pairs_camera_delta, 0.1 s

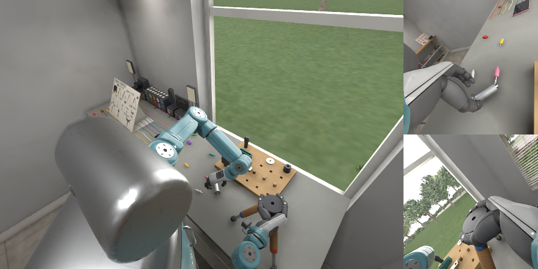R 248 229 680, 9 -58 81, 100 3 -9, 35, tips 16 21 123, 24 74 124, 7 68 124. L 75 255 940, 5 66 75, 99 -11 3, 46, tips 15 -17 124, 24 -77 126, 7 -78 125. Base. Camera 863, -6 -76 -65

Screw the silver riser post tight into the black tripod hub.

R: position x=+0 y=+0 z=+0 rotation rx=-0.2 ry=+0.2 rz=-0.3 grip=-15 thumb thumb_x=+0 thumb_y=+20 thumb_z=-4 index index_x=-1 index_y=-12 index_z=-2 middle middle_x=-1 middle_y=-10 middle_z=-4 | L: position x=+0 y=+11 z=+14 rotation rx=-0.1 ry=+0.1 rz=-0.1 grip=-1 thumb thumb_x=+0 thumb_y=+0 thumb_z=+0 index index_x=+0 index_y=+0 index_z=-1 middle middle_x=+0 middle_y=+0 middle_z=+0 | base forward=+0 left=+0 turn_left=+0.0
